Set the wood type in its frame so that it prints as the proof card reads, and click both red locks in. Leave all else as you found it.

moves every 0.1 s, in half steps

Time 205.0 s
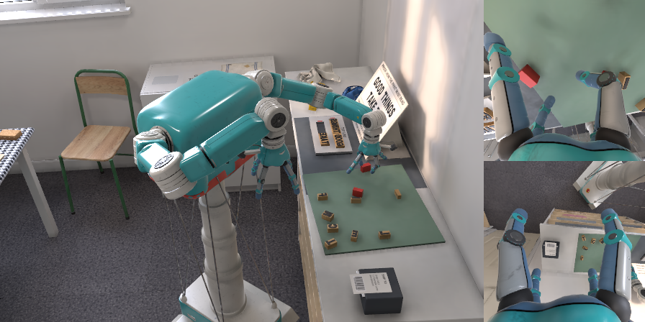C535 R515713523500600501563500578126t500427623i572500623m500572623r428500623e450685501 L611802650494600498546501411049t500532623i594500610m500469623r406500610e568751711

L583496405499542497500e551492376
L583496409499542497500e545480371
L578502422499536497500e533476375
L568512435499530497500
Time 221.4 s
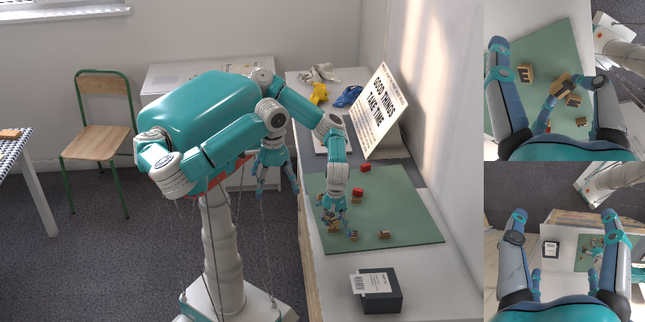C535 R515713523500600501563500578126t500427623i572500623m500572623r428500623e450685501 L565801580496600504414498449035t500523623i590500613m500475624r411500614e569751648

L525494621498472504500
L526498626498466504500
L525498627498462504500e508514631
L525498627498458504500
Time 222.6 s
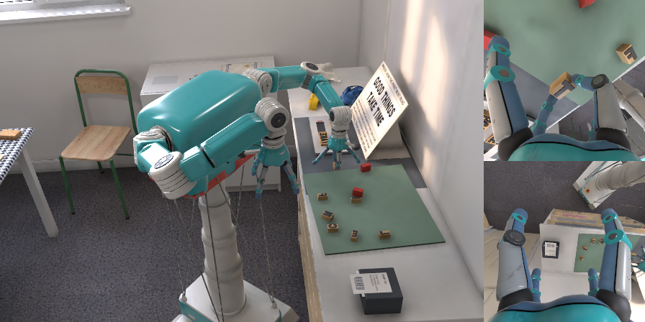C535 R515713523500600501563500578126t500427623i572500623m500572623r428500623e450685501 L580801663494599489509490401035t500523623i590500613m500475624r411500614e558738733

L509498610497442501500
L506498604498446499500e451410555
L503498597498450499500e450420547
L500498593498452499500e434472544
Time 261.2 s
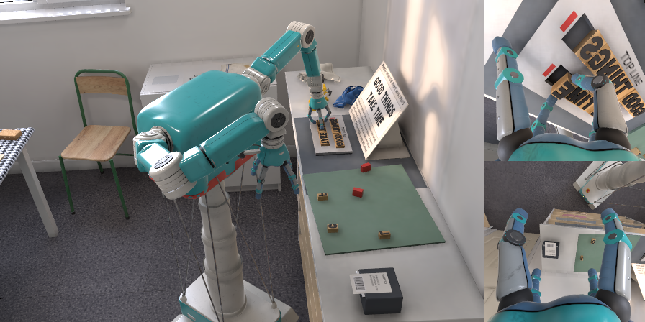C535 R515713523500600501563500578126t500427623i572500623m500572623r428500623e450685501 L577811762510599493599490500035t500524623i589500614m500475623r409500613e552695739

L499498502500498506500
L497498501
hold
hold
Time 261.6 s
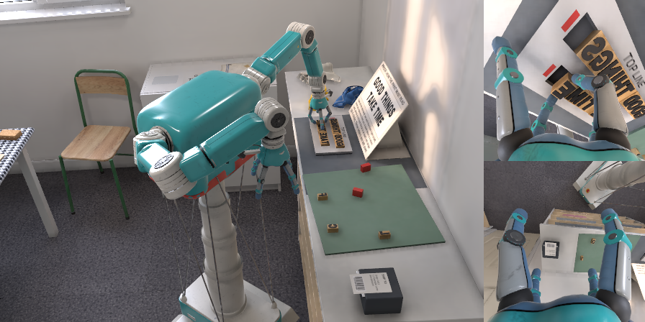C535 R515713523500600501563500578126t500427623i572500623m500572623r428500623e450685501 L578812762507599493600493500035t500524623i589500614m500475623r409500613e552695740

R499494502 L497494501
R497484501e497484501 L497484501e500488500
R497468501e497466501 L497470501e499472502
R497456501e497454501 L499456502e500460500
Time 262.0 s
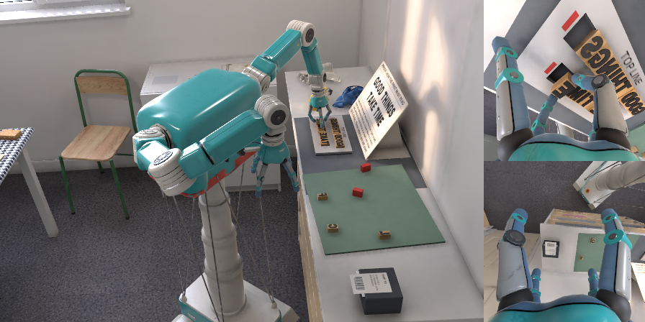C535 R515710523500600501563500578126t500427623i572500623m500572623r428500623e450682502 L577809762507599493600493500035t500524623i589500614m500475623r409500613e552692739

R499452502e498452504 L500450500e501456498
R500454500e499456502 L500454500e502458496
R500464500e498462499 L500466500e499468502
Re496476498 L499482502e498484506
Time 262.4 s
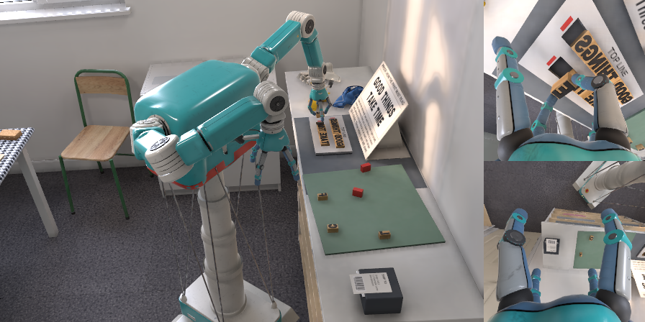C535 R515701523500600501563500578126t500427623i572500623m500572623r428500623e449672502 L577800762507599493600493500035t500524623i589500614m500475623r409500613e552683739

L500494500
hold
hold
hold
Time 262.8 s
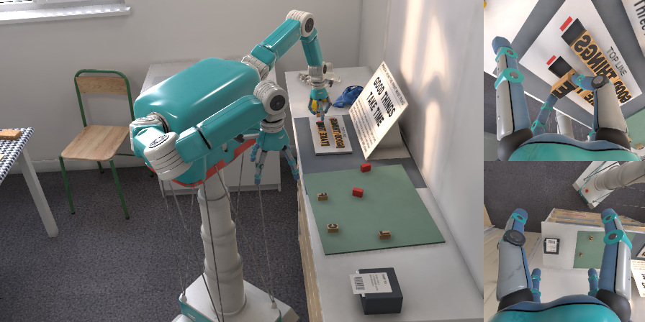C535 R515701523500600501563500578126t500427623i572500623m500572623r428500623e449671502 L577799762507599493600493500035t500524623i589500614m500475623r409500613e551683740

L499508502500500494500
L499520502501502487500
L500526500500502485500
L499524502499500487500
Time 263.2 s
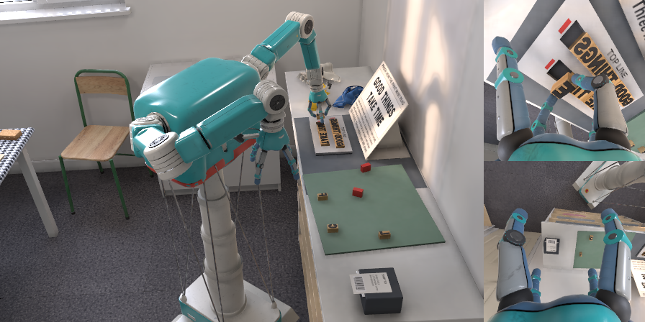C535 R515701523500600501563500578126t500427623i572500623m500572623r428500623e449671502 L578803762515599493599485499035t500524623i589500614m500475623r409500613e551686741

L499512502499500491500
hold
L500498500
hold
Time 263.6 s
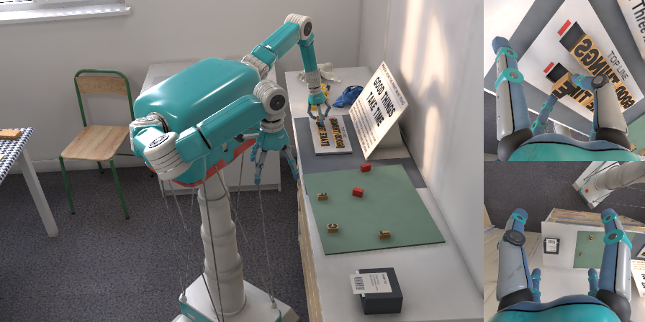C535 R515701523500600501563500578126t500427623i572500623m500572623r428500623e449671502 L578805762518598493598482499035t500524623i589500614m500475623r409500613e550687742

hold
hold
L499508497
L500520496
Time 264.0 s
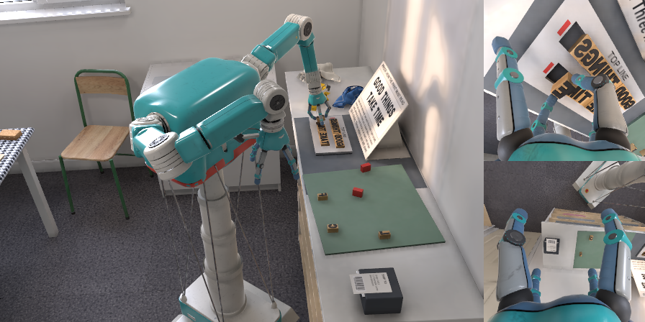C535 R515701523500600501563500578126t500427623i572500623m500572623r428500623e449671502 L578806762518598493598482499035t500524623i589500614m500475623r409500613e550688743

L499520497
L500514500
L497508501
R498496499 L495504502
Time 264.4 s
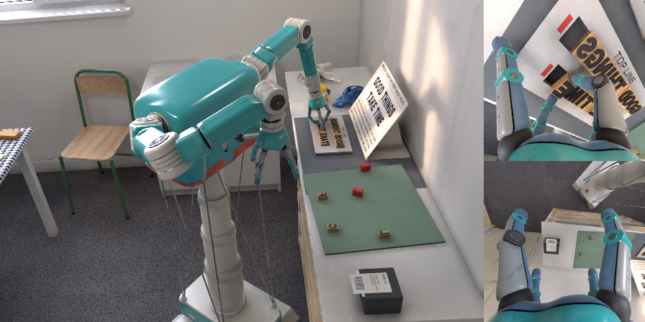C535 R515701523500600501563500578126t500427623i572500623m500572623r428500623e449671502 L578811762518598492598482499035t500524623i589500614m500475623r409500613e549692744

L493500501501500503500
L494498500500500504500
L498498499500500506500
L500500500500500506500
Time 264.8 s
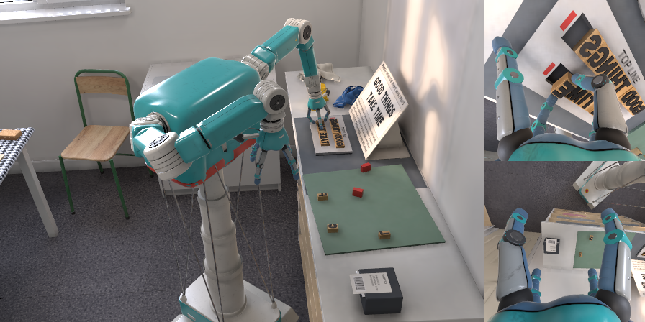C535 R515701523500600501563500578126t500427623i572500623m500572623r428500623e449671502 L577811762515599493599485500035t500524623i589500614m500475623r409500613e549692744

L500500500501500509500
L498502499501500509500
L498504499501500509500
L498502499500500511500i503500497r498500498
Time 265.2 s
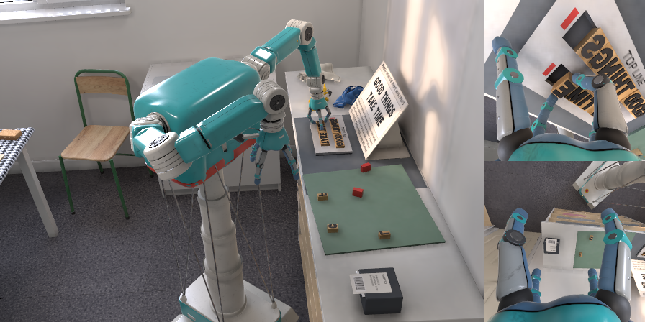C535 R515701523500600501563500578126t500427623i572500623m500572623r428500623e449671502 L577812762509599493600491500035t500525624i589500614m500476623r409500613e551694743

L503498499500500511500
L501500498500500511500
L503502499500500511500e530512476
L506498496501502507500e530508474
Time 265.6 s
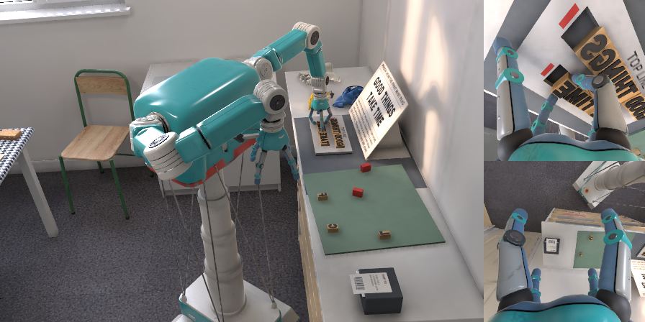C535 R515701523500600501563500578126t500427623i572500623m500572623r428500623e449671502 L577813761501600493600499500035t500524624i589500615m500476623r411500615e558696738

L505496489
L500498489
L499502497
L499506497
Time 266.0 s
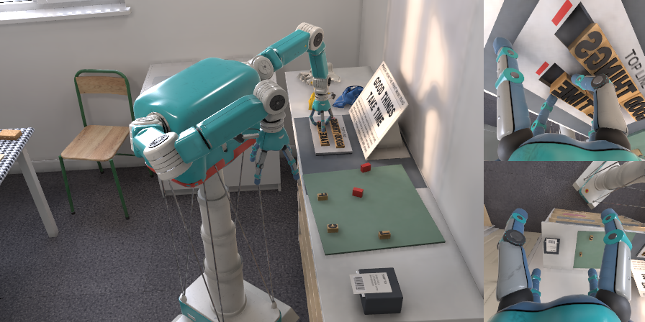C535 R515701523500600501563500578126t500427623i572500623m500572623r428500623e449671502 L578813760500600493600500499035t500523623i589500615m500475623r411500615e560696735

hold
hold
hold
hold
L499496502t500499500i502500498m500502500r498500499
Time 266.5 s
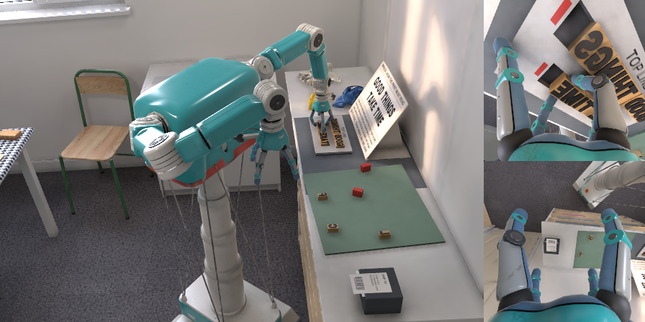C535 R515701523500600501563500578126t500427623i572500623m500572623r428500623e449671502 L578814759500600493600500499035t500523623i589500615m500475623r411500615e560696735

L499494502t500499500i501500500m500501500r499500500
Lt500502500m500498500
L500490500t500503500i501500499m500497500
L500478500t500504500m500496500
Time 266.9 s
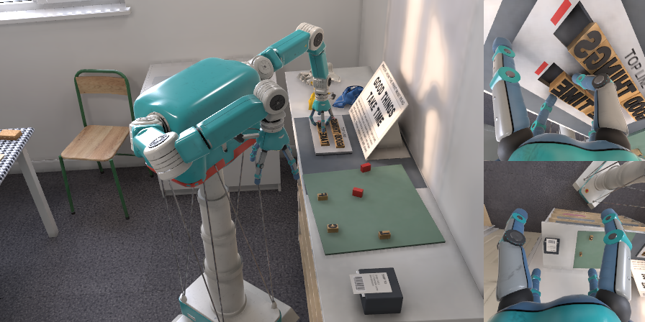C535 R515701523500600501563500578126t500427623i572500623m500572623r428500623e449671502 L578813759500600493600500499039t500525623i589500615m500473623r412500615e560696735

L499464502t500506500i502500499m500495500r497500498
L499454502497500492500i505500496m500497500r495500496
L498450499492500482500i506500495r493500495
L495448502492500477500
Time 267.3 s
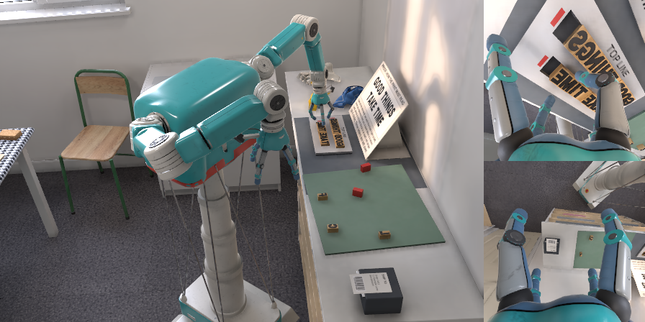C535 R515701523500600501563500578126t500427623i572500623m500572623r428500623e449671502 L578803759509599490600491500048t500531623i593500611m500469623r407500612e555687738

L497446503494500478500i504500497r496500496
L499446502496500483500
L501446498496500490500r497500497e469460507
L501446498r498500498e477458499
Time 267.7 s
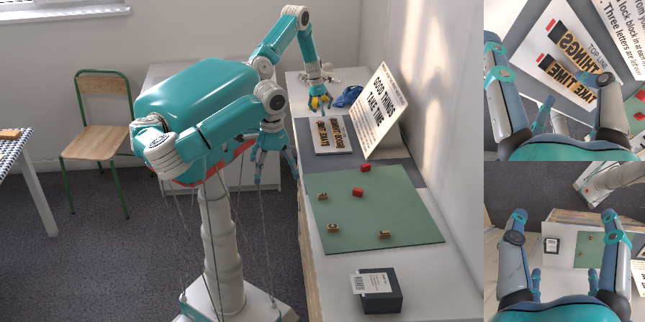C535 R515701523500600501563500578126t500427623i572500623m500572623r428500623e449671502 L578792759520597487598480500048t500531623i596500609m500469623r407500612e547677741

L499450502r498500498e481460494
L500468500
Lr496500496
hold
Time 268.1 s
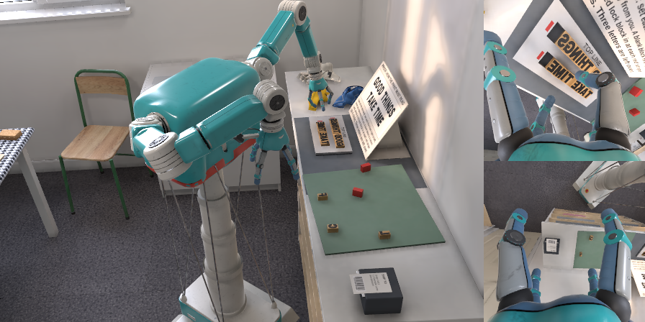C535 R515701523500600501563500578126t500427623i572500623m500572623r428500623e449671502 L578787759520597487598480500048t500531623i596500609m500469623r408500612e544672740

L499498502
hold
L504500495501500498500
L518504484500498496500
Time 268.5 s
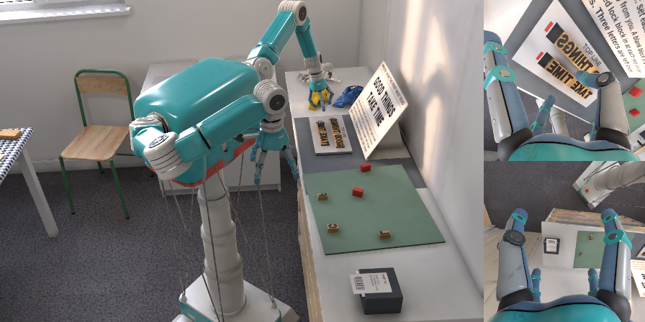C535 R515701523500600501563500578126t500427623i572500623m500572623r428500623e449671502 L579787758521597487598479500048t500531623i596500609m500469623r408500612e544672740

L534508466499494493500
L549512449498490488500
L562514428499488487500
L567514411497484486500
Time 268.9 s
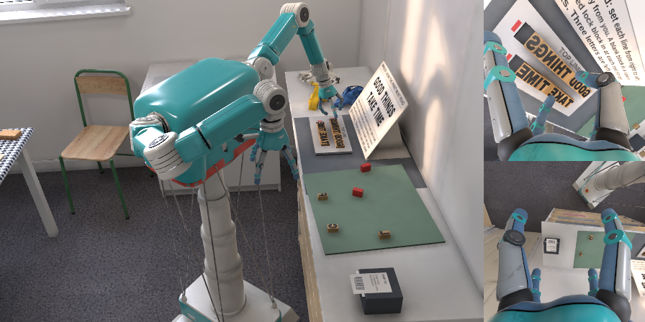C535 R515701523500600501563500578126t500427623i572500623m500572623r428500623e449671502 L591790745530595488595471508048t500531623i596500609m500469623r408500612e547674740

L565512397496480488500
L558508381496478490500
L545502371495476496500
L530494365495476502500
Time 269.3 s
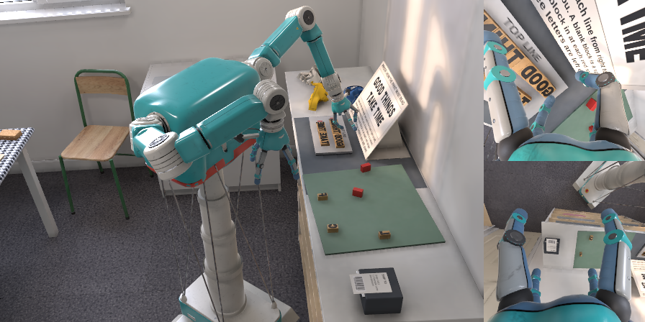C535 R515701523500600501563500578126t500427623i572500623m500572623r428500623e449671502 L603792719536593491591467526048t500531623i596500609m500469623r408500612e552679738

L507488364494478508500
L489478365495482511500
L469470372499486519500
L453464385502490522500e518524492
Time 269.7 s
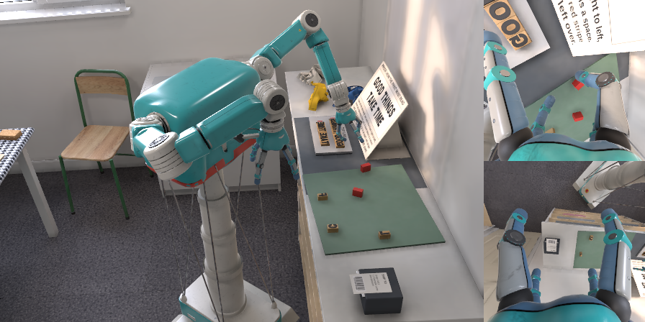C535 R515701523500600501563500578126t500427623i572500623m500572623r428500623e449671502 L599788689527596493590478538048t500531623i596500609m500469623r408500612e557683735

L440458399503494525500e516524494
L429454414504498526500e516522492
L431450430504504521500e512520492
L436454450505506519500
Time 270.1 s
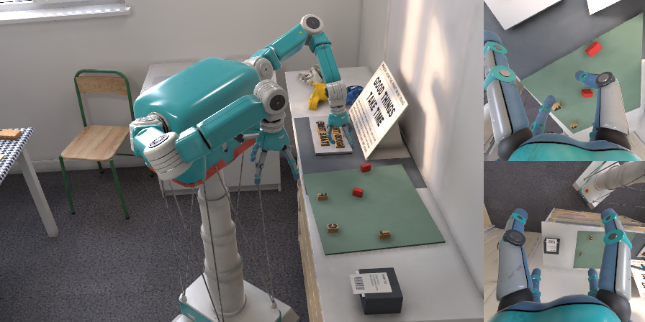C535 R515701523500600501563500578126t500427623i572500623m500572623r428500623e449671502 L584779672509599496593493537048t500531623i596500609m500469623r408500612e560688734

L445460466506506518500
L458464476505506513500
L469474487505506509500e505512498
L483484495502504505500
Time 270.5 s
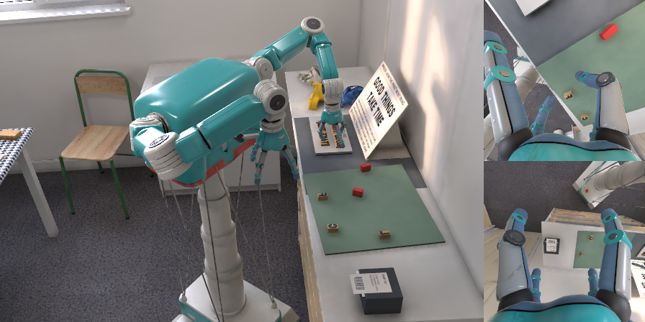C535 R515701523500600501563500578126t500427623i572500623m500572623r428500623e449671502 L575773667501600500595500533048t500531623i596500609m500469623r408500612e562690733

L494494500
hold
hold
L510498502
L527500503
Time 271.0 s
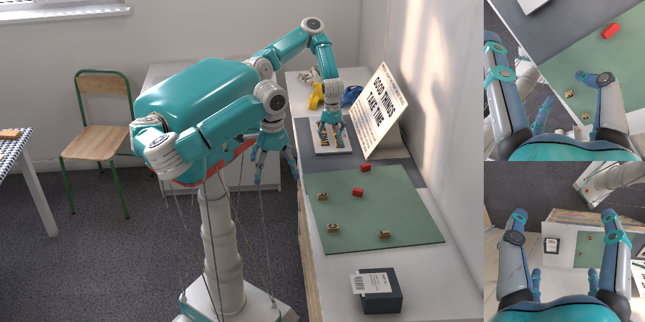C535 R515701523500600501563500578126t500427623i572500623m500572623r428500623e449671502 L576773667500600500595500533048t500531623i596500609m500469623r408500612e562691733

L554512505496500498500
L578528506
L592554508494500498500
L598578508494500498500
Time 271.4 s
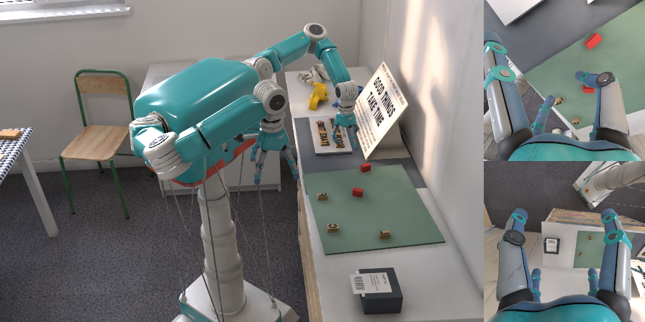C535 R515701523500600501563500578126t500427623i572500623m500572623r428500623e449671502 L591780668501600497595501533048t500531623i596500609m500469623r408500612e564698731

L594600509495500496500
L586606507495500496500
L560586507
L535556504
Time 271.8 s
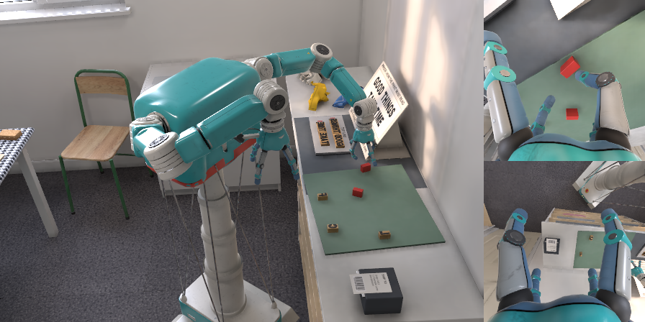C535 R515701523500600501563500578126t500427623i572500623m500572623r428500623e449671502 L610801670501600493595501533048t500531623i596500609m500469623r408500612e568716725

L516526502499500497500
hold
hold
hold
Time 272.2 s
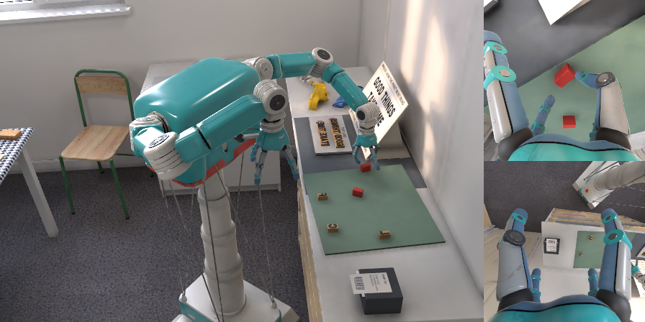C535 R515701523500600501563500578126t500427623i572500623m500572623r428500623e449671502 L612805670502600493595500533048t500531623i596500609m500469623r408500612e568719723

L500508500
L502520501498498499500
L502526501
L502526501t500495500m500505500
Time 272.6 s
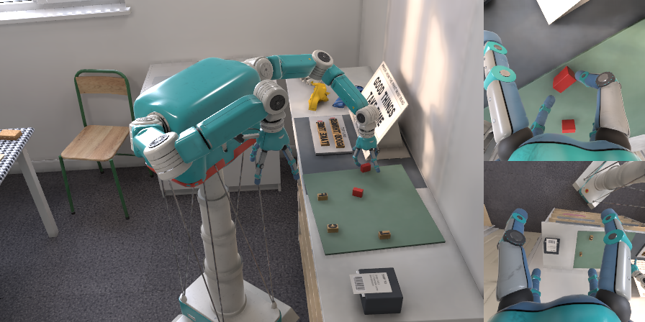C535 R515701523500600501563500578126t500427623i572500623m500572623r428500623e449671502 L612809670503600492594500533048t500531623i596500609m500469623r408500612e568722722

L500518500t500494500m500506500
L500510500
Lt500494500m500506500
Lt500494500m500506500
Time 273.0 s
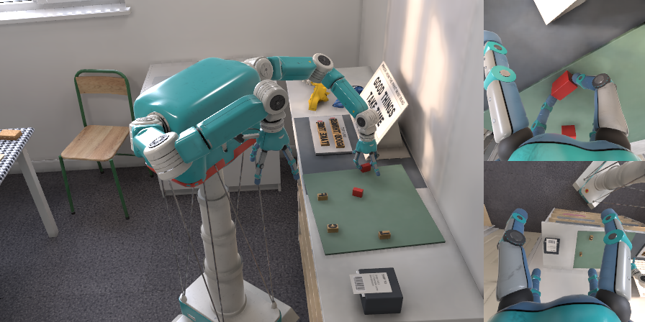C535 R515701523500600501563500578126t500427623i572500623m500572623r428500623e449671502 L613813670503600492594500533037t500525623i596500609m500475624r408500612e568725721

Lt500499500m500503500
Lt500498499i499500501m500505498r497500497
L497486501t500498498i498500502r498500498
L497476501t500495498m500506498r499500499
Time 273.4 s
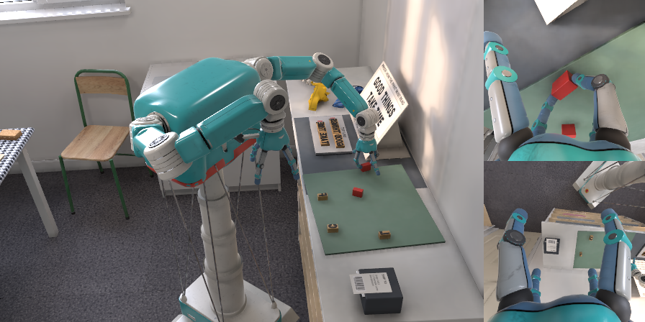C535 R515701523500600501563500578126t500427623i572500623m500572623r428500623e449671502 L612811670503600492594500533035t500524624i595500610m500476624r408500613e568724721

L499464502i498500502
L500458500
L500466500
L499478502
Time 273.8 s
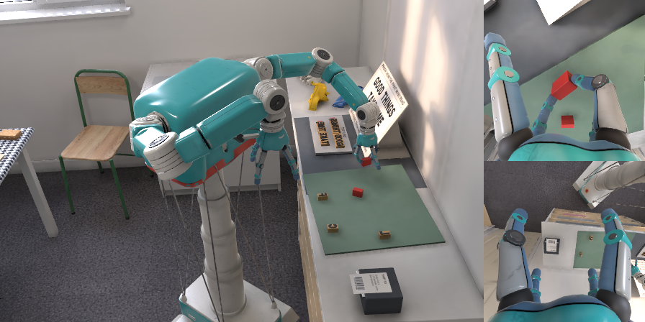C535 R515701523500600501563500578126t500427623i572500623m500572623r428500623e449671502 L613804670503600492594500533034t500523623i594500611m500476624r409500613e568719723

L497488501
hold
L499496502
hold
L500496500
Le495514502
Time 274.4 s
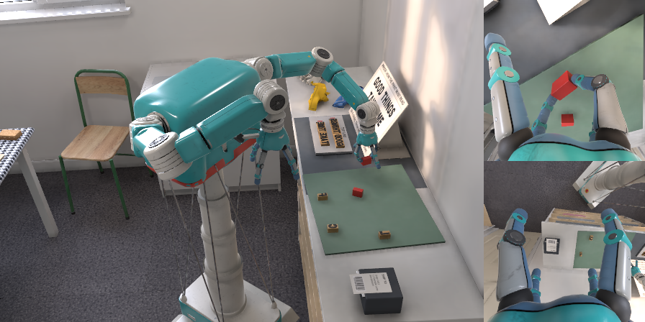C535 R515701523500600501563500578126t500427623i572500623m500572623r428500623e449671502 L613803670503600492594500533034t500523623i593500611m500476624r409500613e568719724

Le486532507
Le482544506
Le478546506
L499496502e477548503
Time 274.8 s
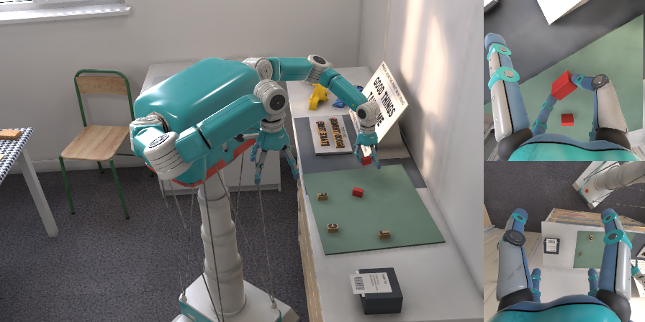C535 R515701523500600501563500578126t500427623i572500623m500572623r428500623e449671502 L612803670503600492594500533034t500523623i593500611m500476624r409500613e565727725

Le477550499
L499496502e476552494
L499496502501498498500e475554492
Le475554487
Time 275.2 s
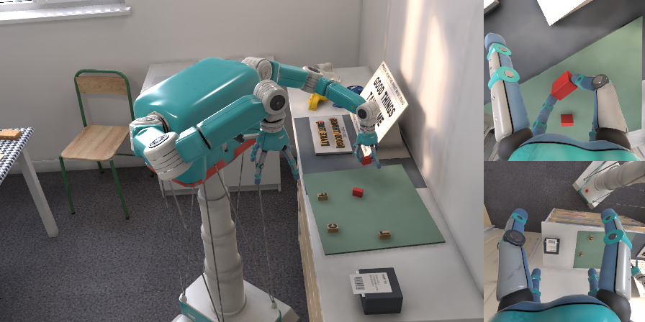C535 R515701523500600501563500578126t500427623i572500623m500572623r428500623e449671502 L612803670503600492594500534034t500523623i593500611m500476624r409500613e559738724

Le475554483
L499498502
L499498502e494514493
hold
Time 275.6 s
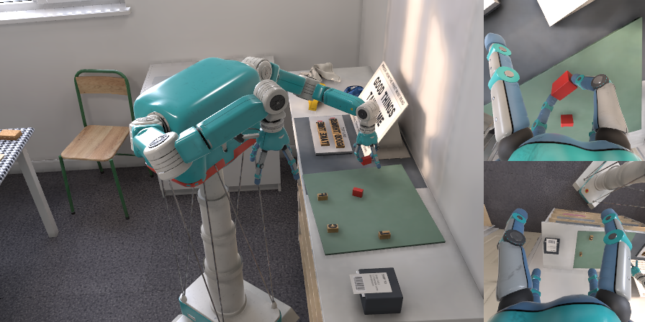C535 R515701523500600501563500578126t500427623i572500623m500572623r428500623e449671502 L612804670503600492594500534034t500523623i593500611m500476624r409500613e556746722

hold
L495484513500502500500
L487474531501504498500
L477476562502506496500
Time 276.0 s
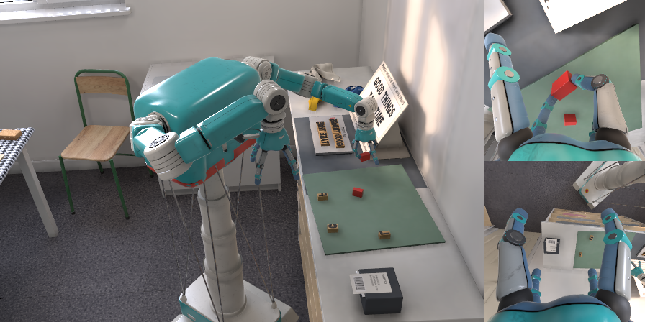C535 R515701523500600501563500578126t500427623i572500623m500572623r428500623e449671502 L611801675504600493595498532034t500523623i593500611m500476624r409500613e554744725

L468484586500508496500
L465490611500510494500
L466494624502512494500e429460577
L470496630502512494500
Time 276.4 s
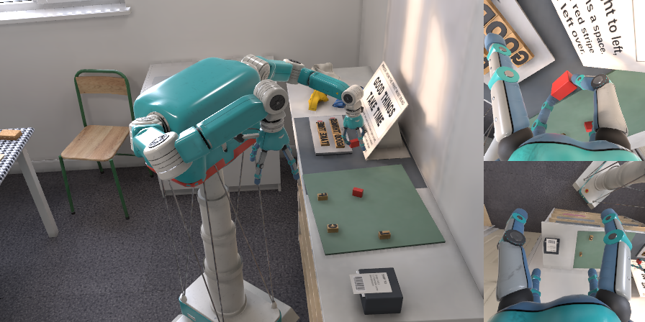C535 R515701523500600501563500578126t500427623i572500623m500572623r428500623e449671502 L604799699508599493597494524034t500523623i593500611m500476624r409500613e542736741

L473496632500512494500
L477496633500514494500
L479496634503514493500
L481498635503512493500
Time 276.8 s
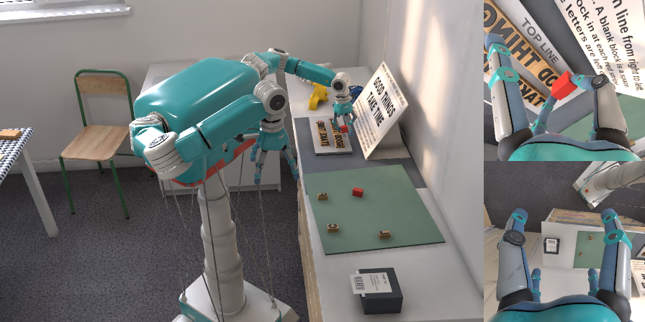C535 R515701523500600501563500578126t500427623i572500623m500572623r428500623e449671502 L599799729512599493598489514034t500523623i593500611m500476624r409500613e527727752

L483498636500512494500e448490520
L483498636500514494500
L480498630500514494500
L481506618500512494500
